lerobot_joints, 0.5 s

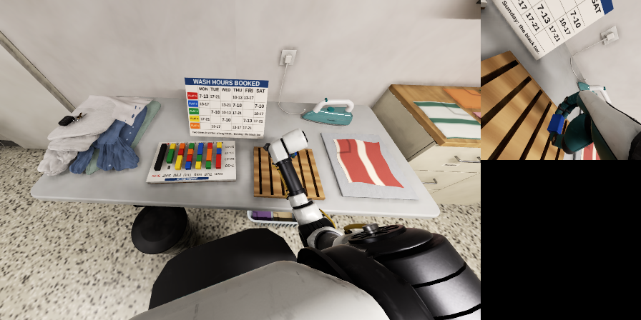R joints 11 16 101 -14 -80 13, 466 -412 823, -13 -34 -93, 94 -34 0, 31, tips 15 23 124, 24 68 126, 7 69 125, -9 41 57, -21 40 53. Torso joints 328. Base. Head -17 52. Camera 86 -26 1419, 55 -18 -81, -30 -95 1
{"j1.pos": 11.1, "j2.pos": 16.4, "j3.pos": 101.4, "j4.pos": -13.7, "j5.pos": -80.3, "j6.pos": 13.2, "grip.pos": 32, "thumb_x.pos": 15.1, "thumb_y.pos": 22.7, "thumb_z.pos": 124.2, "index_x.pos": 23.8, "index_y.pos": 68.3, "index_z.pos": 125.8, "middle_x.pos": 6.7, "middle_y.pos": 68.9, "middle_z.pos": 125.3, "ring_x.pos": -9.4, "ring_y.pos": 40.8, "ring_z.pos": 57.5, "little_x.pos": -21.3, "little_y.pos": 40.5, "little_z.pos": 52.5, "t1.pos": 328.3, "forward.pos": 0.0, "left.pos": 0.0, "turn_left.pos": 0.0, "pan.pos": -17.3, "tilt.pos": 51.7}

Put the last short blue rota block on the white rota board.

{"j1.pos": 8.1, "j2.pos": 25.9, "j3.pos": 106.8, "j4.pos": 11.6, "j5.pos": -76.8, "j6.pos": 26.7, "grip.pos": 17, "thumb_x.pos": 16.4, "thumb_y.pos": 40.3, "thumb_z.pos": 120.2, "index_x.pos": 22.6, "index_y.pos": 58.9, "index_z.pos": 123.6, "middle_x.pos": 6.3, "middle_y.pos": 60.4, "middle_z.pos": 122.3, "ring_x.pos": -10.4, "ring_y.pos": 41.7, "ring_z.pos": 56.7, "little_x.pos": -21.3, "little_y.pos": 41.4, "little_z.pos": 50.7, "t1.pos": 328.3, "forward.pos": -0.1, "left.pos": 0.0, "turn_left.pos": 0.0, "pan.pos": -17.2, "tilt.pos": 51.5}
